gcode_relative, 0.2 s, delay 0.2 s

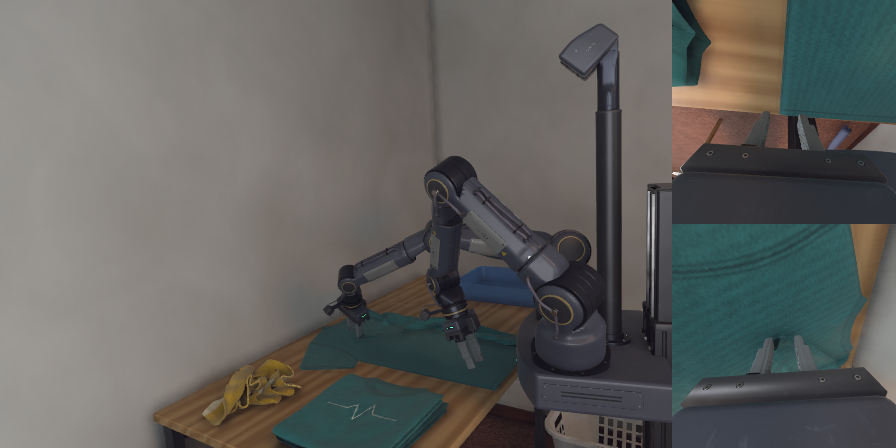R 703 -218 795, 13 -43 -89, 82 -46 34, 29. L 284 28 831, -33 8 -94, -25 -97 0, 40. Base. Camera 88 1336 1404, 38 -91 -15, -92 -38 -8

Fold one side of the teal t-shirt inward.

T1 G91 G1 X-0.9 Y6.2 Z10.0 A1.7 B-1.1 C-1.3 S39.7
